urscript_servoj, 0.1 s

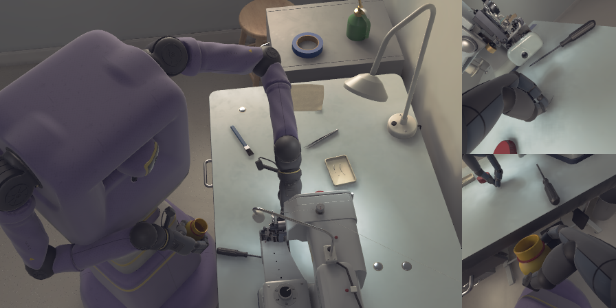R joints 8 12 -47 116 -159 71 -109, 307 54 733, -39 67 -63, 88 6 -47, 54, tips 17 6 106, 26 76 106, 7 76 106. L joints 51 59 -63 106 63 -46 2, 490 253 774, -2 0 -100, -74 68 2, 0, tips 17 -38 104, 26 -42 105, 7 -42 105. Torso joints 285. Camera 970 -366 2111, -44 41 -80, 74 66 -8
servoj([0.1453, 0.2083, -0.8185, 2.0173, -2.7826, 1.2313, -1.9090]) # right
rq_move(87) # right
set_thumb([0.017, 0.006, 0.106]) # right
set_index([0.026, 0.076, 0.106]) # right
set_middle([0.007, 0.076, 0.106]) # right
servoj([0.8824, 1.0233, -1.1061, 1.8570, 1.0948, -0.7974, 0.0316]) # left
rq_move(255) # left
set_thumb([0.017, -0.038, 0.104]) # left
set_index([0.026, -0.042, 0.105]) # left
set_middle([0.007, -0.042, 0.105]) # left
set_torso([0.285])

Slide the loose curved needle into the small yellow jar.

servoj([0.1454, 0.2085, -0.8184, 2.0182, -2.7825, 1.2321, -1.9088]) # right
rq_move(132) # right
set_thumb([0.018, 0.025, 0.105]) # right
set_index([0.026, 0.063, 0.105]) # right
set_middle([0.007, 0.069, 0.106]) # right
servoj([0.8740, 1.0205, -1.1133, 1.8727, 1.0887, -0.7939, 0.0232]) # left
rq_move(253) # left
set_thumb([0.020, -0.060, 0.093]) # left
set_index([0.026, -0.028, 0.097]) # left
set_middle([0.007, -0.035, 0.102]) # left
